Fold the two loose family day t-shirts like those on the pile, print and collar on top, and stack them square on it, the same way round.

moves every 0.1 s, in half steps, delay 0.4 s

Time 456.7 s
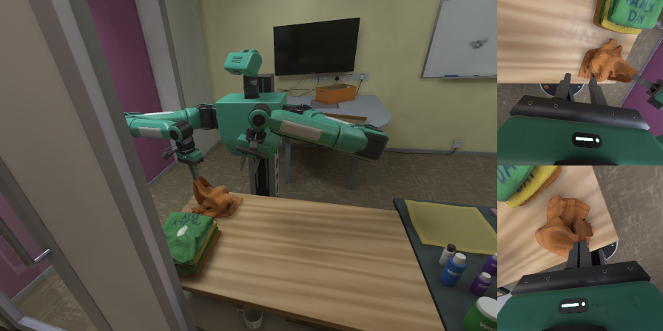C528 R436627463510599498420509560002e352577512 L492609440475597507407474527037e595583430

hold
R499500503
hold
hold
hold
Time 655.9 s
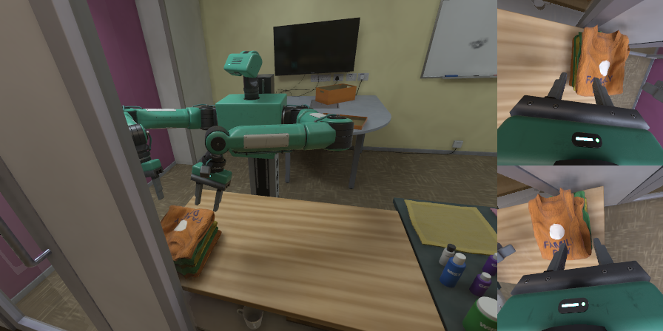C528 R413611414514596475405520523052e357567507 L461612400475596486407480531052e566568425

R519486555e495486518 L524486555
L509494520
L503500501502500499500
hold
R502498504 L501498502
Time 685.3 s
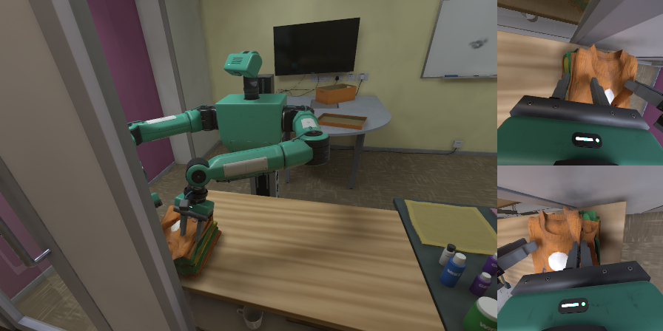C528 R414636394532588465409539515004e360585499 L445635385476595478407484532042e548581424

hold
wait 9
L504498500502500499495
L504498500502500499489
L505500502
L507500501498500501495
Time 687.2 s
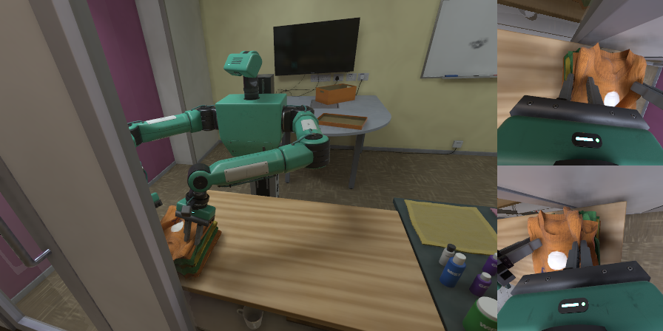C528 R414636394532588465409539515004e360585499 L446638384476595479407484532026e549583424

L504498500500500500495
L504498500
L504498500500500500497
hold
L504498500
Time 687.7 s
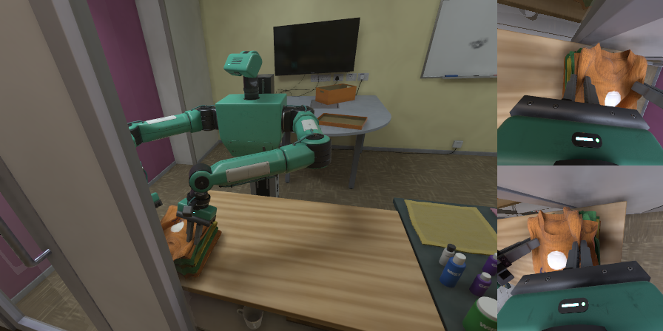C528 R414636394532588465409539515004e360585499 L446638384476595479407483532011e549583423

hold
hold
hold
hold
hold
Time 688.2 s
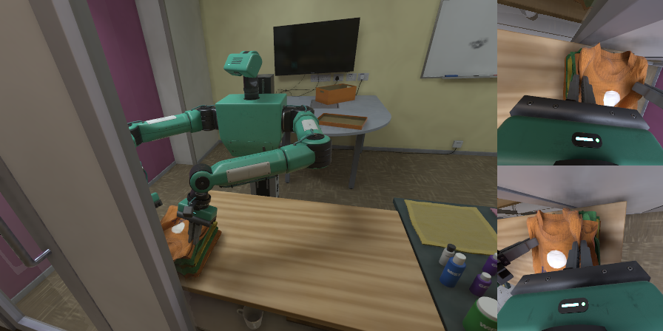C528 R414636394532588465409539515004e360585499 L447638384476595479407483532006e550583423

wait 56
R501498502
R499498503
R497498504
R495498504 L505498502
R495498503
R495498503
R495498504
R495498504
R495498504 L504498500
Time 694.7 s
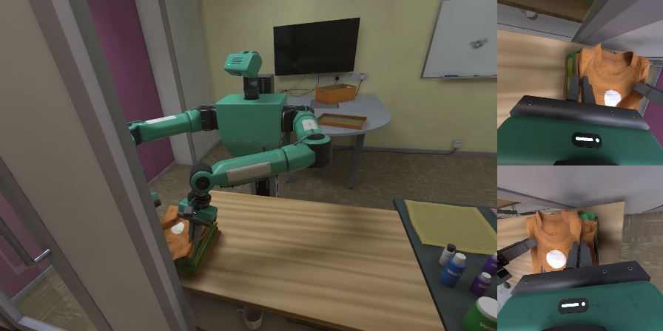C528 R412637394532588465409539515004e359585499 L447638384476595479407483532006e550583423

R495498503
R495500503
R495500504
R497498504
hold
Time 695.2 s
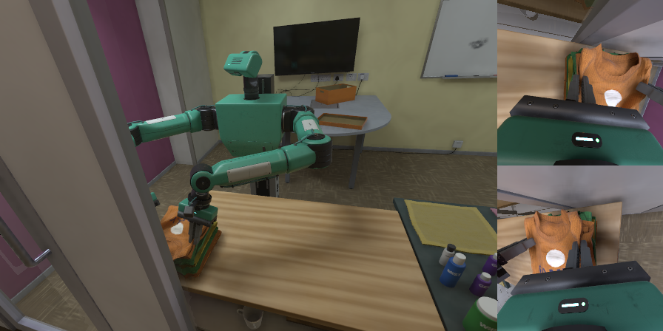C528 R411637394532588465409539515004e359585500 L447638384476595479407483532007e550583423

hold
R499498503
hold
hold
hold
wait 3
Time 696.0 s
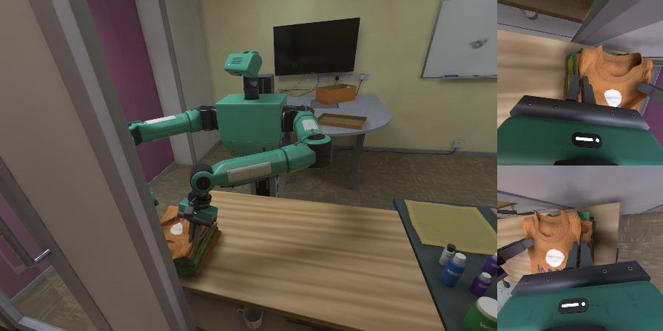C528 R410637395532588465409539515004e358586501 L447638384475595479407483532007e550583423

R499498503499500503510 L507498501
R495496504499500503508 L511496499499500498506
R495496504
R499496503500498500506 L505496502498500501510
R499496503 L505498502
R499496503500500500506 L506498499500500500507
R499496503
L504496503
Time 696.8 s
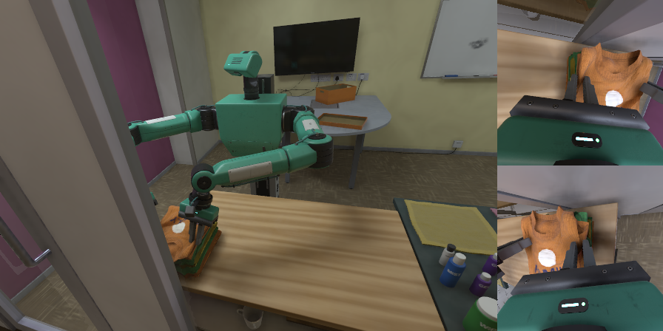C528 R409637395532588465409539514018e358586502 L448638384476595478407483532019e551583423

R501496502 L504496503
R501496502
R501494502 L503496501
R501494502499500503503 L503494501500500500503
R499490503 L505488502
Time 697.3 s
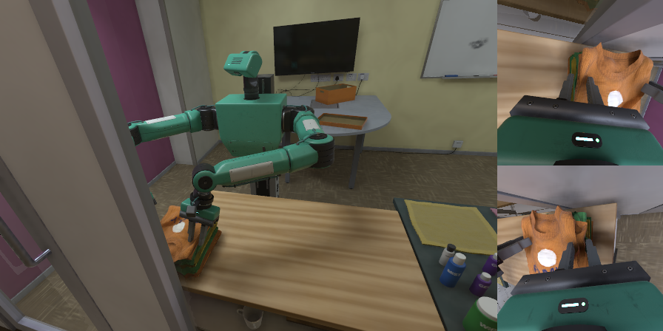C528 R408636395532588465409539514024e357586502 L449638383476595479407483532026e552582423

R497486504500500500505 L508484503
R496480506 L508476503
R495474509 L510470502e505482502
R494470510 L511466504
R494468510500500500503 L513466505500500500503
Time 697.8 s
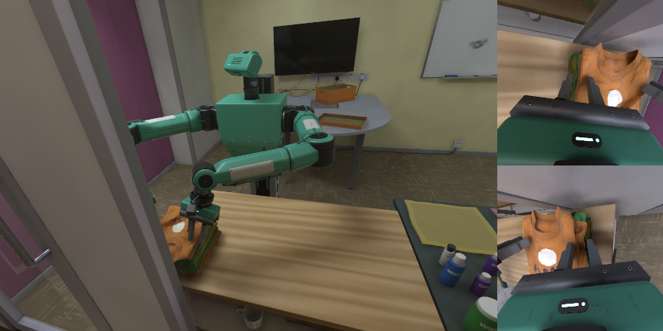C528 R407635396531588464409538514029e357585502 L450636383476595479407484532029e553582423

R493466512 L517464508
R492464517e494484512 L519462508500500500503
R493462523e493480514 L524458513
R493460523 L525458515
R496474515 L519474511
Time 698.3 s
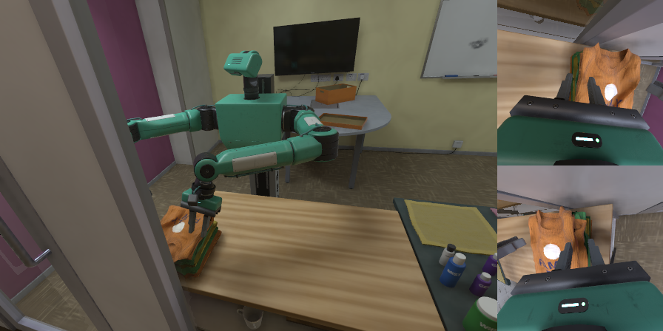C528 R405626398532588464409539514032e356582505 L453626384476595479407484532034e555576424

R501490506500500500503 L508492503
hold
hold
hold
hold
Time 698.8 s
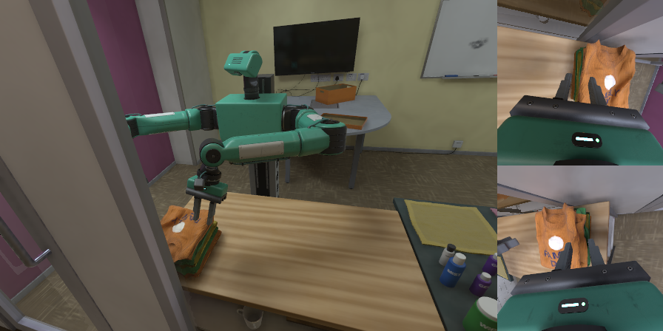C528 R403620402532588464409539514033e354578509 L457620387476595479407484532034e560572424

R505480524501502506508 L523480520497500499508
R506464546502504513516 L544464537496500497517
R512456558501504515500 L554456545494498496500
R513462560501504515509 L555464547496498495509
R512472558502504514500 L554474548496498495500
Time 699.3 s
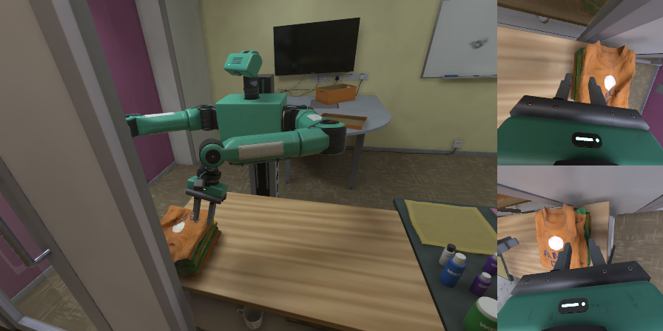C528 R403619404530589464408537515043e353577510 L458619388477595478407484532043e562572424

R511480561502504514508 L554482550496498495507
R514488567502504514500e493478528 L556486553497498495500
R515492570502506514507 L558492557497498493508
R516492572503506516500 L559494560497498493500e544484514
R515494575503504516508 L561496564497498495507e545484516
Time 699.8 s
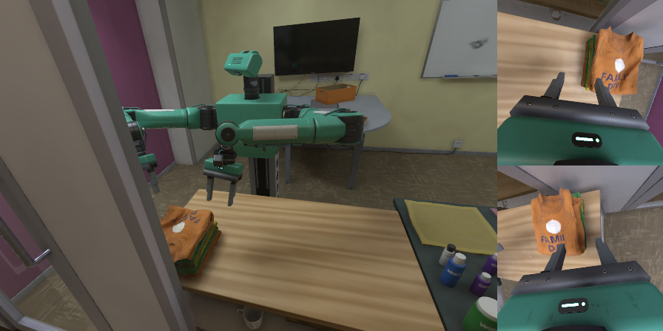C528 R406610420516592464405524519068e350571519 L473610400480594473406489531067e576565427

R517496578502504514500 L562496566497498495500
R520496584502504514507 L563498568497498495508
R520496585503506516500 L563498572497498493500
R521496581504506514500 L561498568497498493500
R513498551502502508500 L538498544
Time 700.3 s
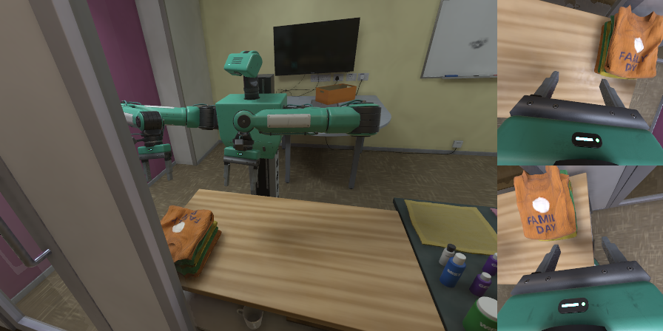C528 R410609440501594465404510524083e348566527 L489609417486594469405496530082e590561431

hold
hold
hold
hold
hold
